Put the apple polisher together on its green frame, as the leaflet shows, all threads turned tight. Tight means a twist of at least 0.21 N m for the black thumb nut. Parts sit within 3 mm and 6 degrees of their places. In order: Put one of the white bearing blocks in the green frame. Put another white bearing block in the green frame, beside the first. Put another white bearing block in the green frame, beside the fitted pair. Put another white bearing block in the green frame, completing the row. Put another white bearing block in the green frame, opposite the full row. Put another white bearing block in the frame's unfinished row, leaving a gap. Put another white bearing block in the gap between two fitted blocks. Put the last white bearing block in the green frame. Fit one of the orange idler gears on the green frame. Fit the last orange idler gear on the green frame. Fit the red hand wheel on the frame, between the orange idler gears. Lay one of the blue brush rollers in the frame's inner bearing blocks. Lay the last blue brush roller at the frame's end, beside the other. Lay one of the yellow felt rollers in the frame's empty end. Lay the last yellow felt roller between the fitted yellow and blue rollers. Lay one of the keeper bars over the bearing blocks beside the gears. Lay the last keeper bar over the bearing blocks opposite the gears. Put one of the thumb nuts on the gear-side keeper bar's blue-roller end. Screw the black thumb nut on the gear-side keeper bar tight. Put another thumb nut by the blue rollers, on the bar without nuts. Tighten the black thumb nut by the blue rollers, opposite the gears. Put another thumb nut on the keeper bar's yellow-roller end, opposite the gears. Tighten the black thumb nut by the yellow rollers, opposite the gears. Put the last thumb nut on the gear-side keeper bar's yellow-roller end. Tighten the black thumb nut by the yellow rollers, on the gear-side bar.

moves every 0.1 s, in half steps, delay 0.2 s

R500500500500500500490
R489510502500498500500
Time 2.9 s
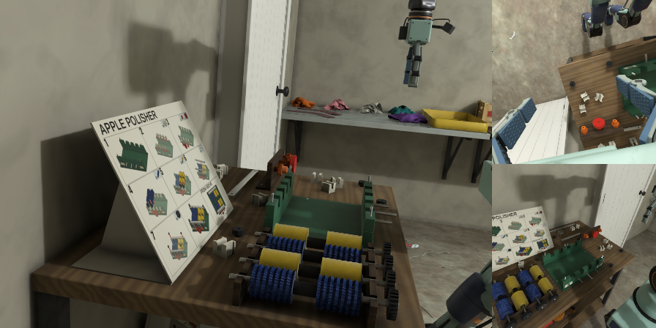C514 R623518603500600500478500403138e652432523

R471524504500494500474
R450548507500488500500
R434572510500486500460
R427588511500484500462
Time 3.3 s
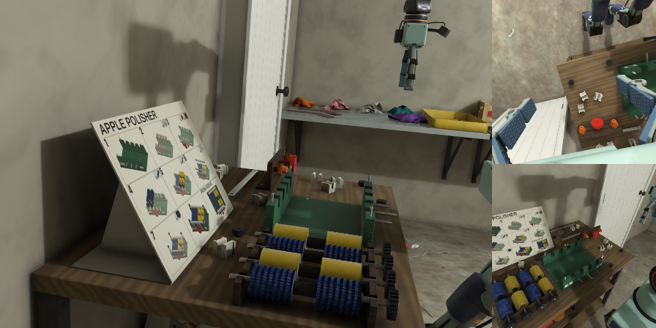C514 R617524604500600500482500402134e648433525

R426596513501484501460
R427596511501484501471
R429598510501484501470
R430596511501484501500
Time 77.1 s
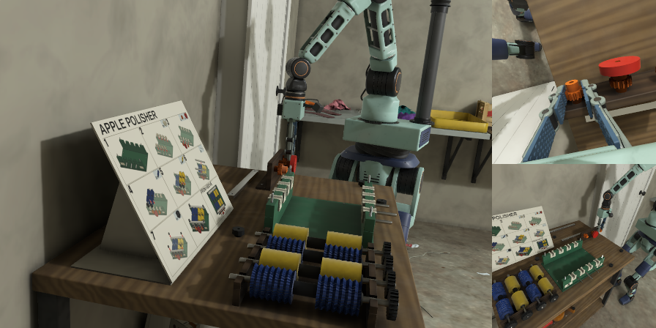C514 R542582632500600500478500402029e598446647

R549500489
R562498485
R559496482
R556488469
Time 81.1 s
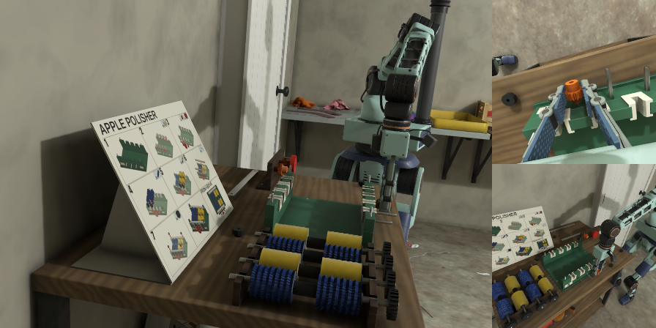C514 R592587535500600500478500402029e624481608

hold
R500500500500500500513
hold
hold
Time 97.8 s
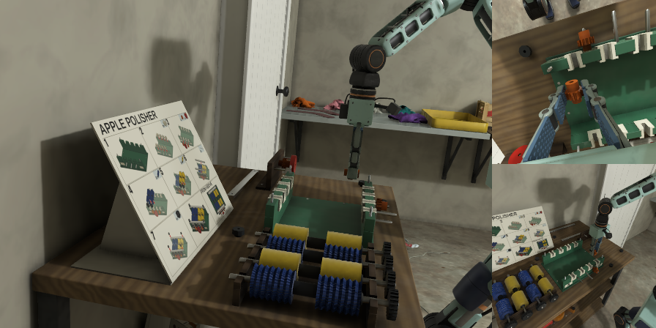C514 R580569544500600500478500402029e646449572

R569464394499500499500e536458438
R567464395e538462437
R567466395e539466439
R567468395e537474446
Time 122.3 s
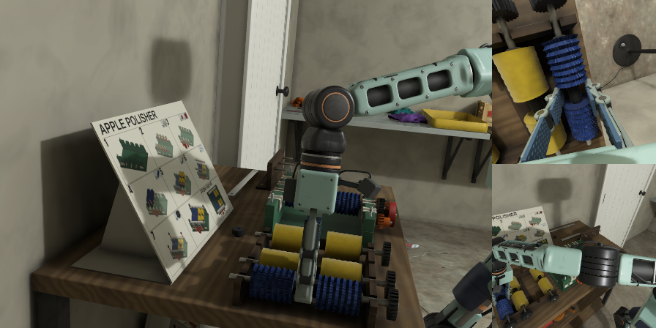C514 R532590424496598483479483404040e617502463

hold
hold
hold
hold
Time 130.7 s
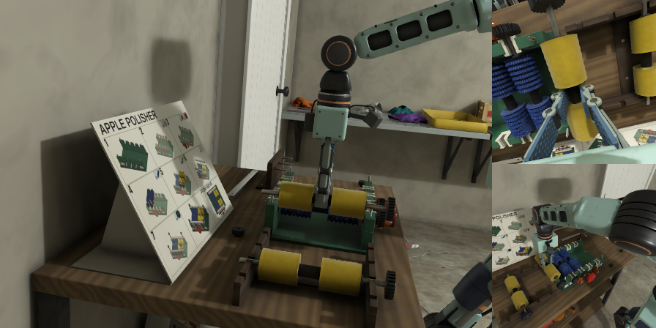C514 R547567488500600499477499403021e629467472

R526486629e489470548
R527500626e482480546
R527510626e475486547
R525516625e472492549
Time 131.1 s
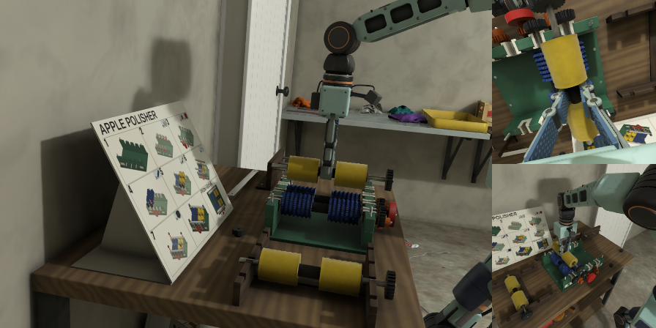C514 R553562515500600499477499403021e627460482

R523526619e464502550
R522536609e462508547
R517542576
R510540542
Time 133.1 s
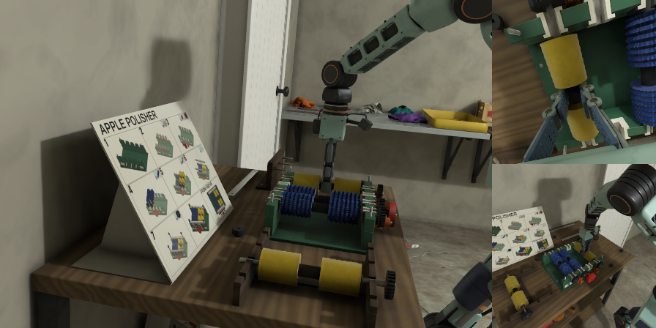C514 R560582550501600500477500403021e613466496

hold
hold
R501496501
R500476500
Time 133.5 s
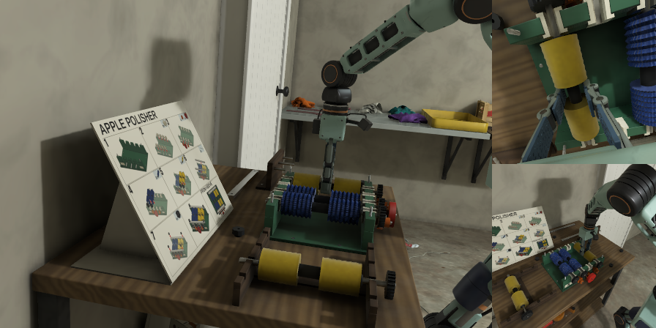C514 R560582550501600500477500403034e613466496

R501452499
R500434497
R498430491497500500500
R489442451
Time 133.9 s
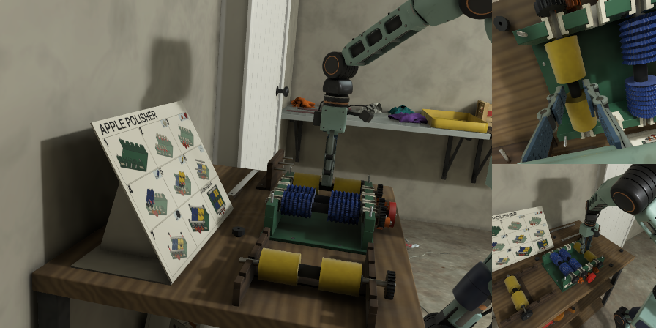C514 R560573549501600500477500403034e616462495

R479462407496500501500
R473480379496500501500e532494461
R473492377494500500500
R473498377493500501500
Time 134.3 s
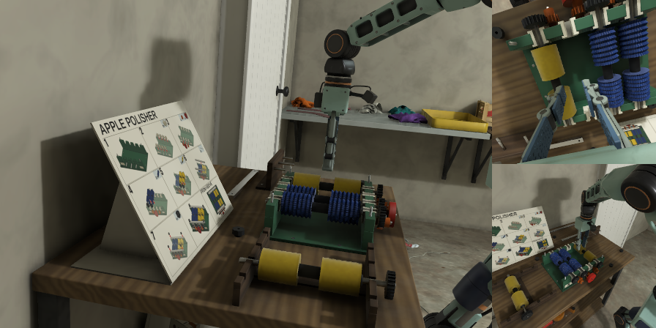C514 R556564533500600497477497403034e624459489

R475502375493500501506
R475504375493500501500
R473504377494498502500
R472504375493500504500
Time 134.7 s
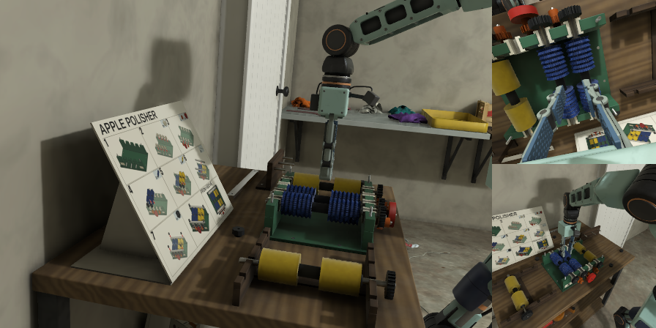C514 R551564506500600493477493403040e627462480

R473504377493500501500e503520473
R473506377493500501500
R472508378491500502500
R473514377
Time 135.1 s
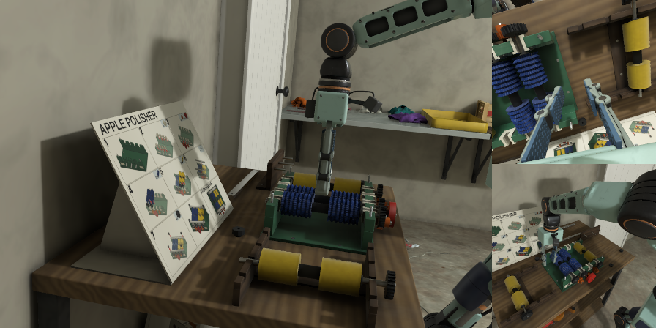C514 R545564479499599489477489403040e628467473

R475520378494500502500
R476532385493500504500
R478540400
R483548430494500502500
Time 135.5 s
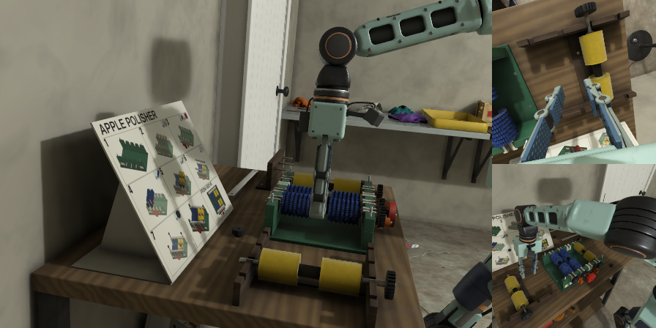C514 R539569453497599486477485404040e626477466

R490546461
R495528486
hold
R499500501
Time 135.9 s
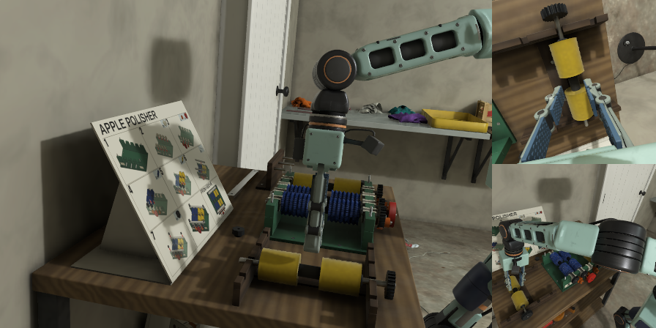C514 R537578442497599484477483404040e623485464

hold
R499504501
R500526497
R499548493
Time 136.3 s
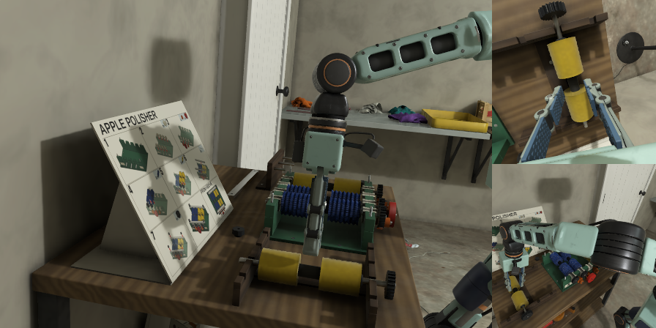C514 R536578442496598483478483404040e623485464

R498556491e487526498
R499548493
R499526496
hold
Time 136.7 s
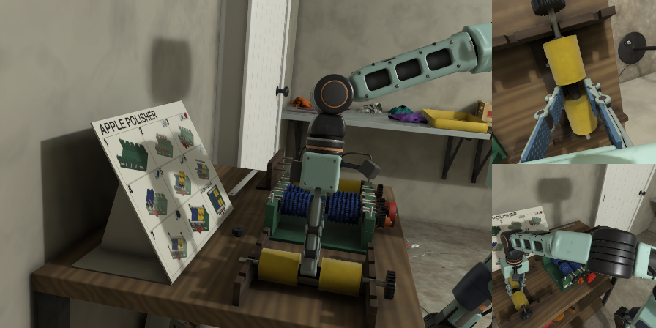C514 R536589441496599483477483404040e621490463

hold
R499500501500500500472
hold
hold
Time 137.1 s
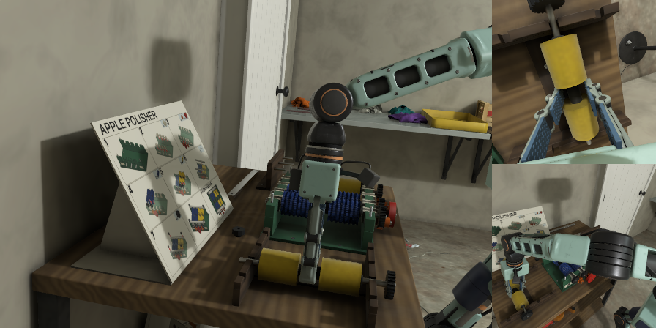C514 R536590440496599483478483404039e621491463

hold
hold
hold
hold
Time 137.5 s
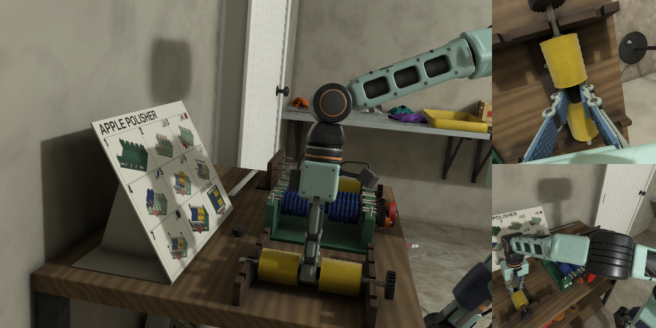C514 R536590440496599483477483404021e621491463

hold
R500474500
R501450501
R502434506
R503438516
R510446545
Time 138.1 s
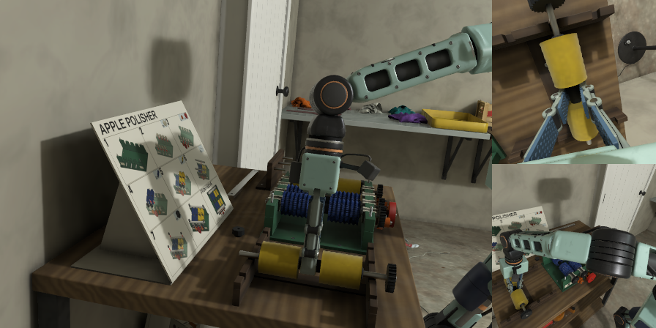C514 R536583441496599483477483404021e622487464

R518454578
R525460606
R527464621501500499500e515438535
R528468625e510442539
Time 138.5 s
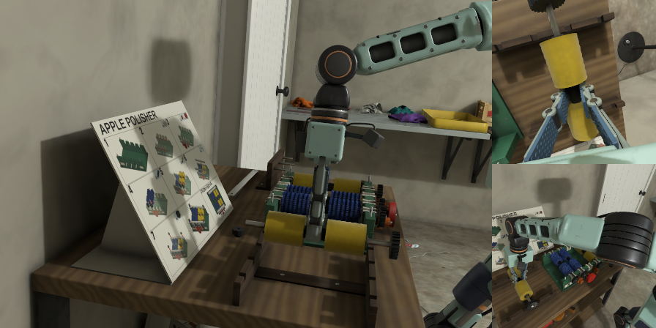C514 R539572453496598483478482404021e627475467

R528468628e507448542
R528470628504500499500e506454543
R527472626
R528476628506500498500
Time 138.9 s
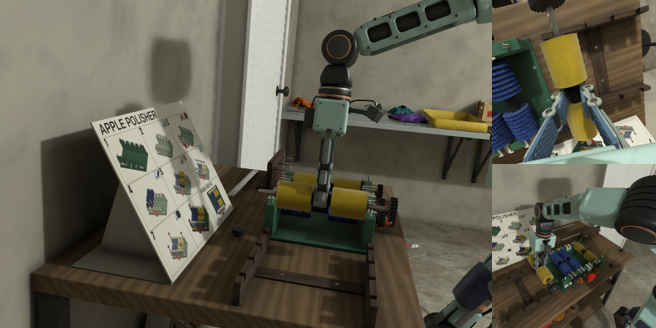C514 R545566480496598483478483404021e629463476

R529484629506500498500
R526496629509500498500
R524510629513500497500
R524528620516500494500e470510524
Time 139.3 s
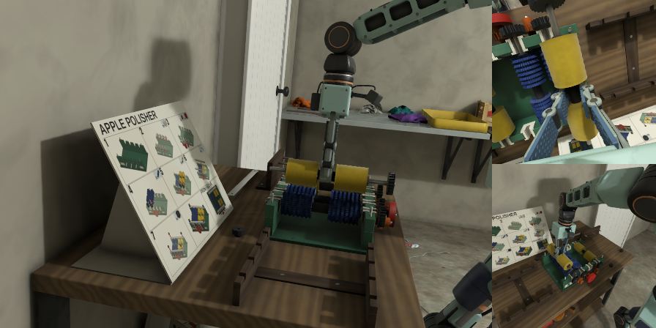C514 R552562507497599486478486404021e628458485

R522542609517500495500
R513548574513500497500
R506548540509500498500
R502530514
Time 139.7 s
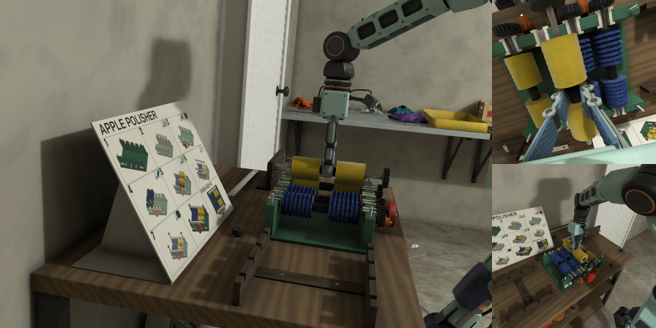C514 R556569532500600497478497403021e621461489

R501508501503500500500
hold
hold
R499506499
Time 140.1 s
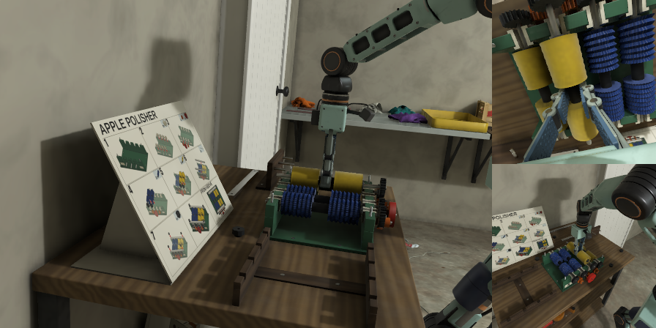C514 R557574535501600500478500403021e619463488

R497516500
R497532500
R500540500
R501528499
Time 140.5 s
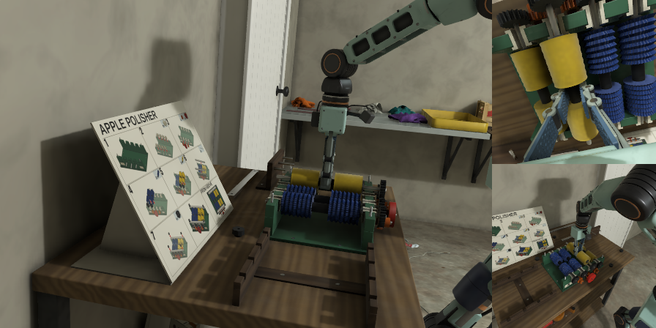C514 R557577535501600500478500402021e617465488

hold
R500498500
hold
R500500500500502500513
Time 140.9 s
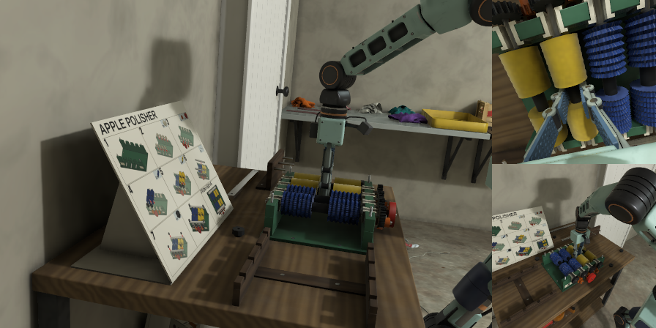C514 R557582535501600500478500403021e616467488

hold
R500500500500500500500
hold
R500496500
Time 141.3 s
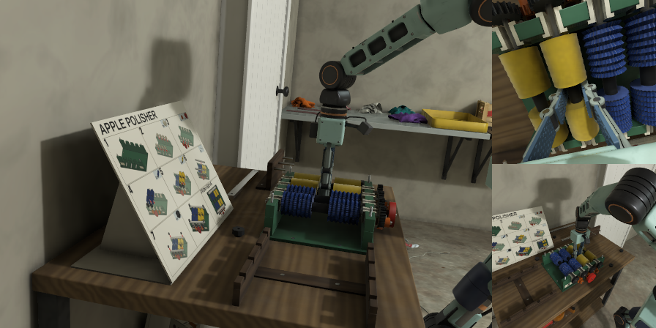C514 R557582535501600500477500403034e616467488

R500476500
R500452500500498500500
R500428503500490500500
R498414507500476500516
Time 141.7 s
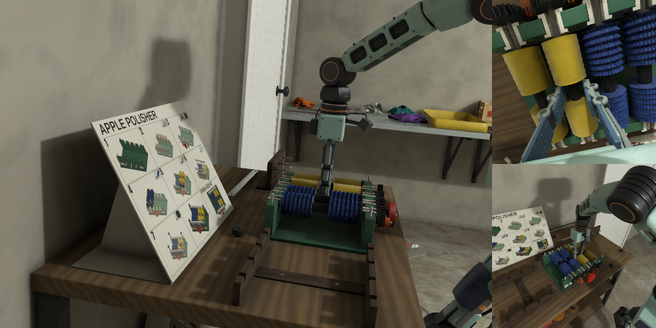C514 R557577535501600500478500402034e618465488

R496410520499448499500
R494412535499422499500e521452554
R492426539500418500500e518458556
R494444532500432500500e512472543
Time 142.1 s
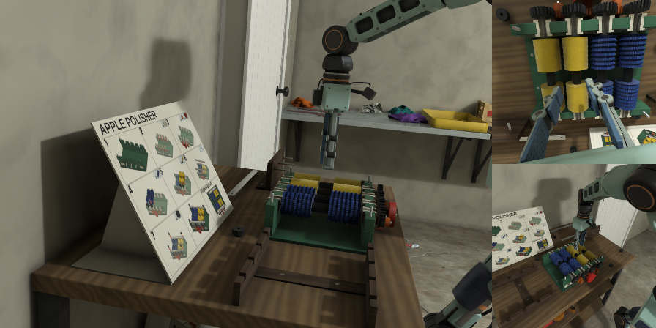C514 R556558539501600499515499401050e624455495

R496472517500462500500e504488523
R497492505500488500500e501496507
hold
hold
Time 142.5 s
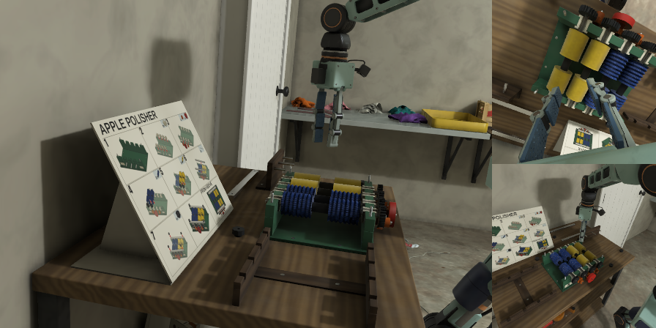C514 R555550543500600499546499411050e626451501

hold
B500499501
B499497503
B497494505
B496491507
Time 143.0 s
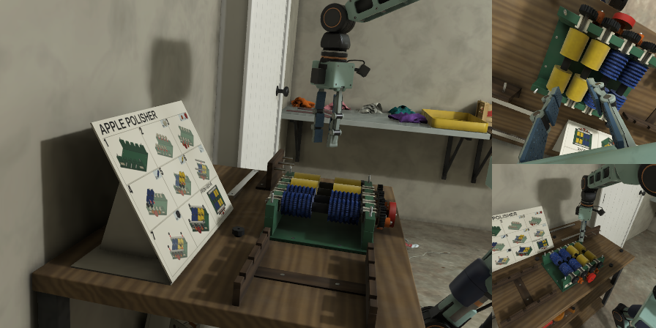C514 R555550543500600499546499411050e626451501

B496488508
B495486510
B494484513
B493482515
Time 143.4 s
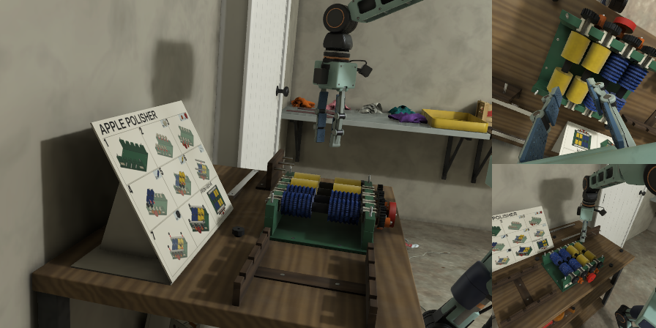C514 R557550545501600499548499412050e629451504

B492480516
B491478517
B491476519
B490473521
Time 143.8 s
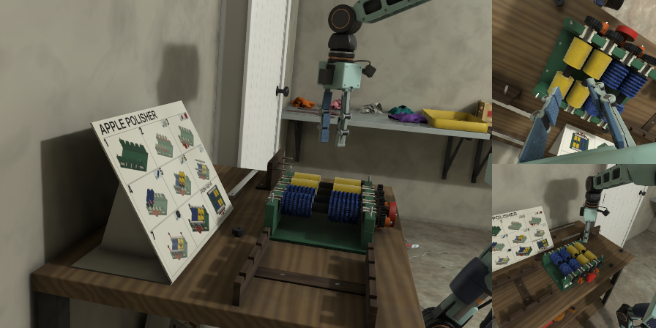C514 R561550546501600499552499415050e635451509

B489471523
B488469524
B488468525
B488467526
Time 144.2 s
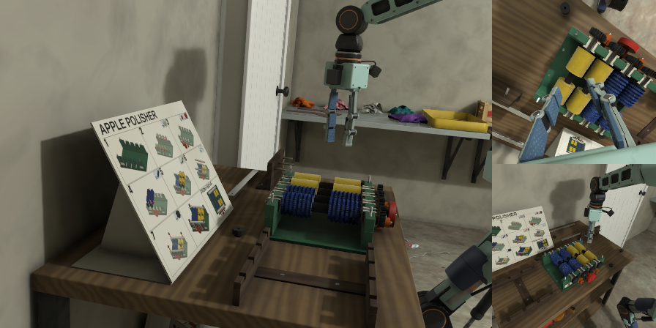C514 R566550550501600499558499418050e642451518

B488466527
B487464528
B486463529
B486462530
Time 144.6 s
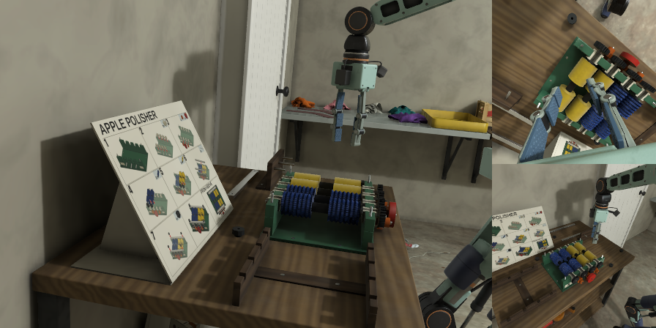C514 R571550554501600500564499423050e650451528

B486462530
B486460531
B485460531
B485459532
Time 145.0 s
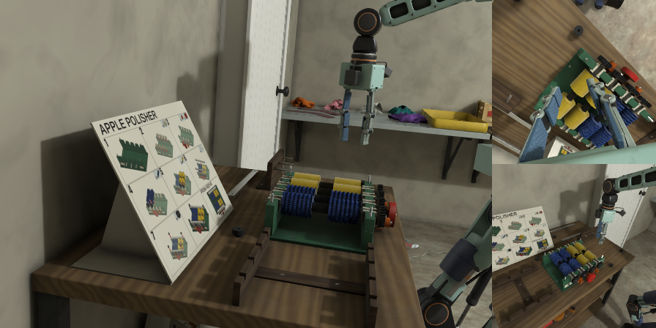C514 R577550559501600500571499430050e658451541

B485460532
B485459532
B485460531
B486460531
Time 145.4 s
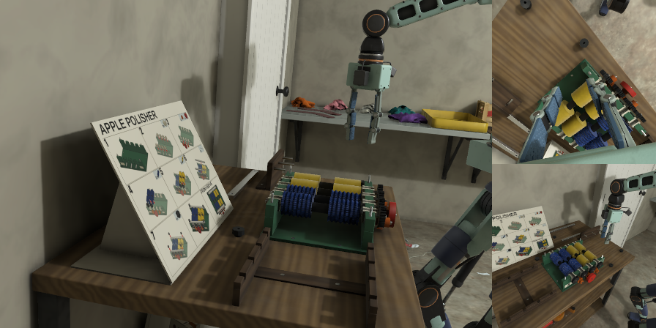C514 R583550565501600500578499437050e665451555

B486461531
B486461531
B486461531
B486463529
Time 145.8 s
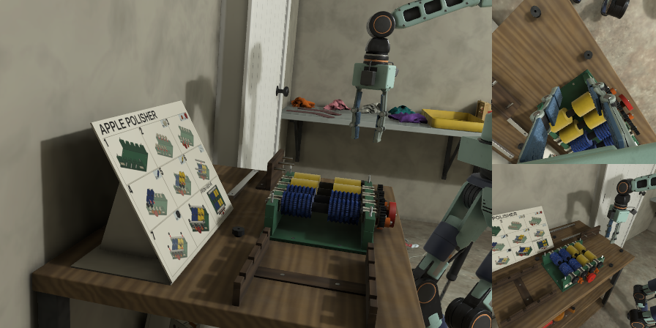C514 R588550572501600500583499445050e671451570

B486464528
B487465528
B488466527
B488467525
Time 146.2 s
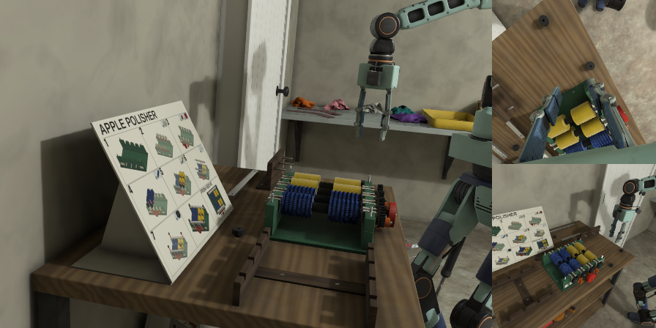C514 R592550578501600500588499452050e675451583

B488469524
B489471523
B490473522
B491475520
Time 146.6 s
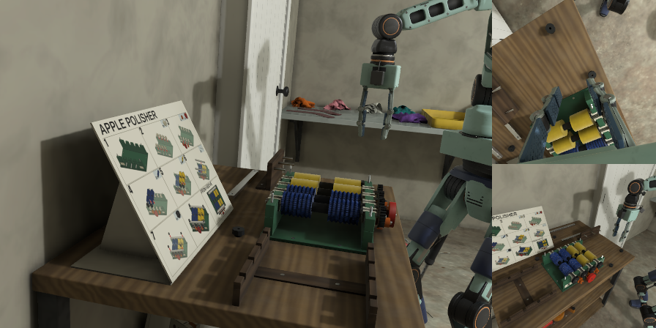C514 R595550584501600500591499459050e677451595

B491477518
B492479516
B493481515
B494484513
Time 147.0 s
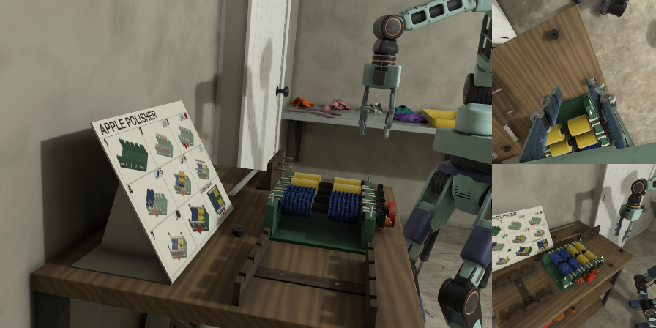C514 R597550589501600500593499464050e678451604

B494486511
B495488509
B496491507
B497493505
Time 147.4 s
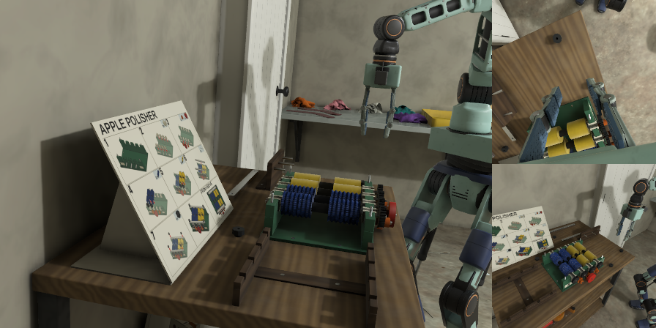C514 R598550592501600500594499467050e679451610

B498496504
hold
B501498501
B503495503
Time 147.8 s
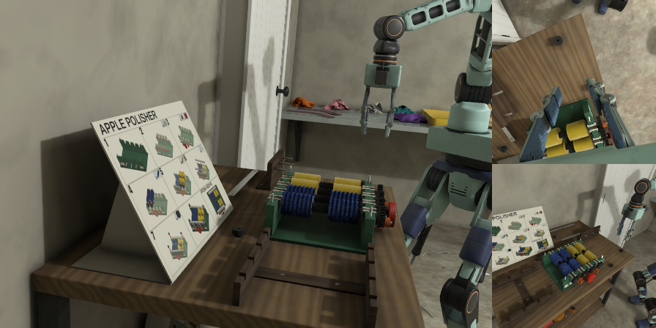C514 R599550592501600500595499468050e679451612

B504491507
B505487511
B506484513
B508480516
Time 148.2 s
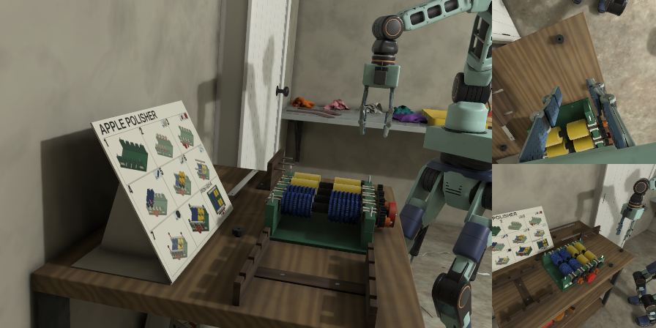C514 R597550592501600500595499470050e677451613

B510477518
B511474521
B512472523
B513469525
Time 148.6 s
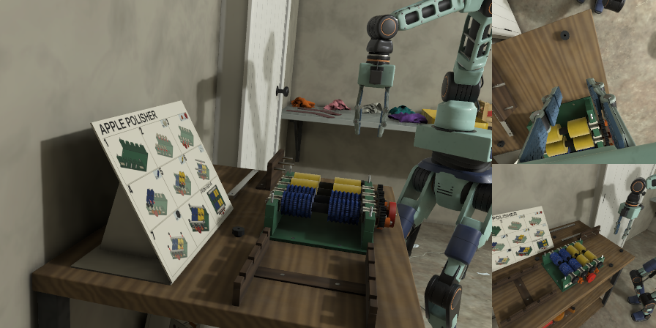C514 R592550592501600500597499475050e671451617

B514468526
B515466528
B516464529
B517463530
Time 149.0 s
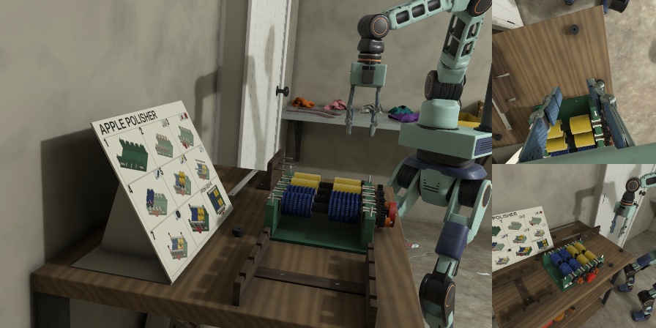C514 R586550590501600500599499483050e662451622

B517462531
B517462531
B516462531
B516463530
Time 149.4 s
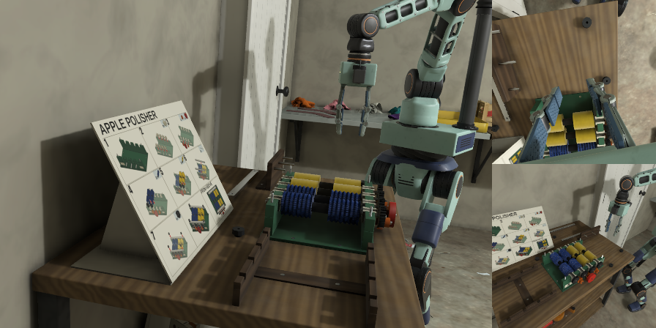C514 R578550588501600500600499492050e651451627

B516463530
B516465529
B515466528
B514468526
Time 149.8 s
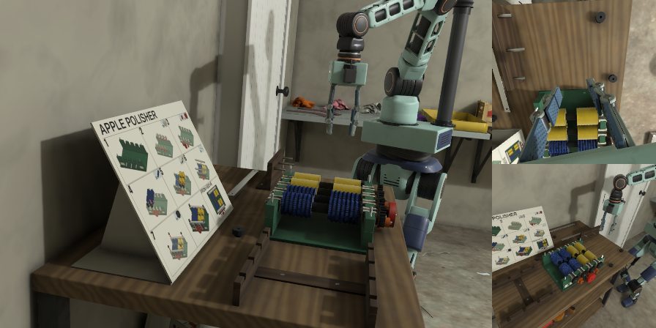C514 R570550586501600500600499501050e640451630

B513470524
B512473522
B511475520
B509478518
